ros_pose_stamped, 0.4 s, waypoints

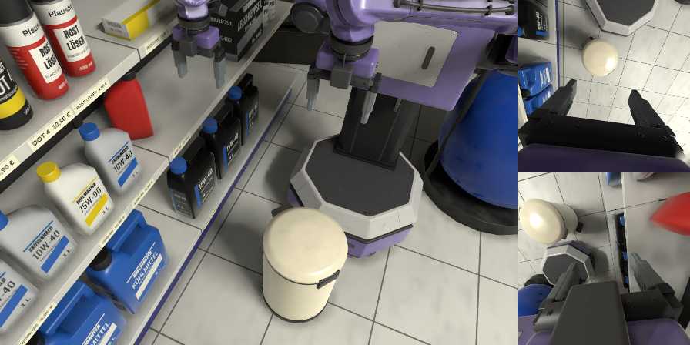R 352 -429 780, 2 0 -100, -1 -100 0, 94. L 420 -79 850, -2 3 -100, -2 100 3, 94. Camera 969 -9 1292, -59 -25 -77, -40 92 1
right_pose: {position: {x: 0.3523, y: -0.4286, z: 0.7799}, orientation: {x: 1.000, y: -0.005, z: 0.011, w: 0.002}}
right_gripper: {position: 0.0940}
left_pose: {position: {x: 0.4196, y: -0.0793, z: 0.8499}, orientation: {x: 0.009, y: -1.000, z: -0.017, w: 0.009}}
left_gripper: {position: 0.0940}

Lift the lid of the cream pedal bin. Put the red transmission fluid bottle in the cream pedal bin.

right_pose: {position: {x: 0.3989, y: -0.4833, z: 0.6347}, orientation: {x: 0.969, y: -0.142, z: 0.194, w: 0.051}}
left_pose: {position: {x: 0.4177, y: -0.1273, z: 0.7319}, orientation: {x: 0.154, y: -0.974, z: -0.069, w: 0.149}}
